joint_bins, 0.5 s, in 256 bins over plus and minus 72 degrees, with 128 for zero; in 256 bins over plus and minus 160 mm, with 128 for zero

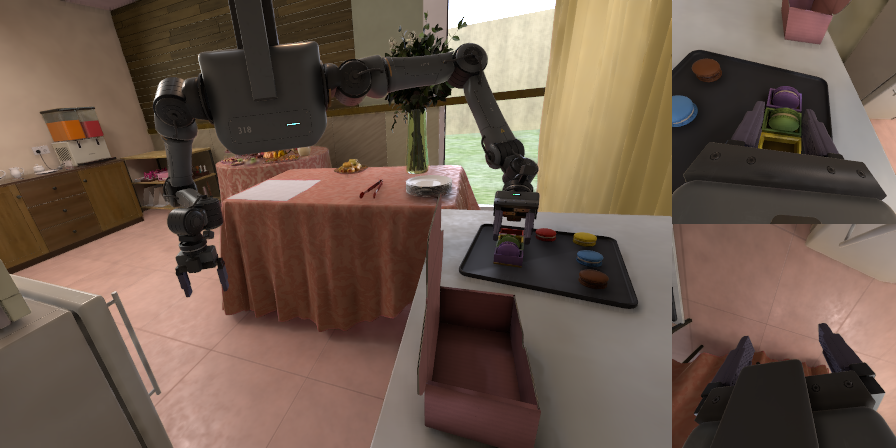R joints -34 23 -24 132 61 -95 -29, 197 -254 728, 0 0 -100, 0 -100 0, 94. L joints 14 97 -75 92 27 36 -107, 389 533 849, 68 -53 -50, -62 -79 0, 53. Torso joints 387. Base. Camera 994 71 1184, -93 8 -37, 13 99 -11

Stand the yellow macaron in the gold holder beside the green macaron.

128 128 128 128 128 128 128 255 125 137 137 131 110 129 116 145 128 128 128 128
